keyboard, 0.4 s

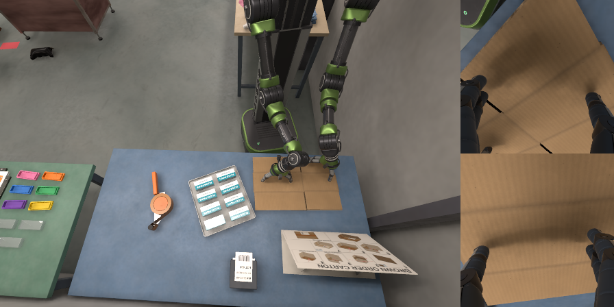R 224 1086 347, 6 99 -9, 100 -6 1, 126, tips 0 -75 146, 12 74 147, -12 74 147. L 458 1090 400, -11 99 -2, 70 6 -71, 126, tips 0 75 145, 12 -74 147, -12 -74 147. Base. Camera 1910, -2 91 42, 100 3 0

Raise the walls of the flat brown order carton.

R> d1 f15 w2 L> d1 f15 w2
